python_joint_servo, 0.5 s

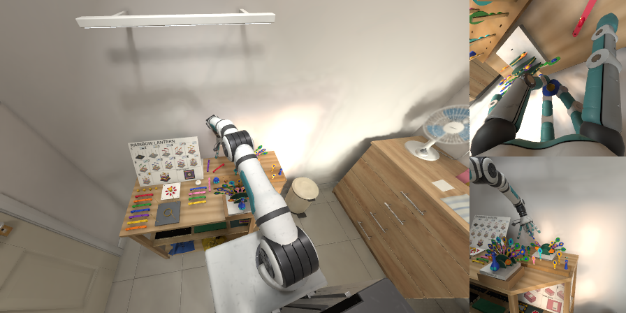R joints -2 72 45 -22 68 21, 773 -56 147, -6 -35 -93, 99 -16 0, 2, tips 0 -8 146, 102 -33 138, 7 7 148, -6 6 149, -97 -31 141. Torso joints 773. Base. Camera 20 162 938, 63 -22 -74, -32 -95 0
arm.servo_j([-0.042, 1.251, 0.794, -0.382, 1.195, 0.368])
arm.gripper.move(0.002)
arm.move_thumb(0.000, -0.008, 0.146)
arm.move_index(0.102, -0.033, 0.138)
arm.move_middle(0.007, 0.007, 0.148)
arm.move_ring(-0.006, 0.006, 0.149)
arm.move_little(-0.097, -0.031, 0.141)
torso.move(0.773)
base.move(0.000, 0.000, 0.000)

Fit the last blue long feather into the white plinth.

arm.servo_j([-0.044, 1.354, 0.698, -0.472, 1.221, 0.401])
arm.gripper.move(0.000)
arm.move_thumb(0.000, -0.005, 0.145)
arm.move_index(0.104, -0.034, 0.137)
arm.move_middle(0.002, 0.003, 0.145)
arm.move_ring(0.000, 0.000, 0.144)
